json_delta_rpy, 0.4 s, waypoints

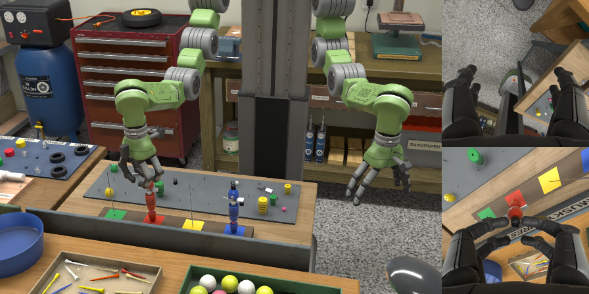R 632 -253 167, 0 0 -100, 46 89 0, 17, tips 18 -17 131, 18 17 131, -18 16 131, -18 -16 130. L 538 366 162, 0 0 -100, 53 -85 -1, 126, tips 18 74 147, 18 -74 147, -18 -74 147, -18 74 147. Base. Camera 1589 222 871, -84 -22 -50, -24 97 -2

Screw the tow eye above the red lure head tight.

{"right": {"position": {"x": 0.2, "y": 16.8, "z": -0.3}, "rotation": {"roll": 0.1, "pitch": -0.3, "yaw": 53.8}, "thumb": {"thumb_x": 0.0, "thumb_y": 0.1, "thumb_z": 0.0}, "index": {"index_x": 0.0, "index_y": -0.2, "index_z": 0.0}, "middle": {"middle_x": 0.0, "middle_y": 0.1, "middle_z": -0.1}, "ring": {"ring_x": 0.0, "ring_y": -0.1, "ring_z": -0.1}}, "left": {"position": {"x": -0.2, "y": -0.1, "z": 0.1}}, "base": {"forward": 0.1, "left": 0.0, "turn_left": 0.0}}
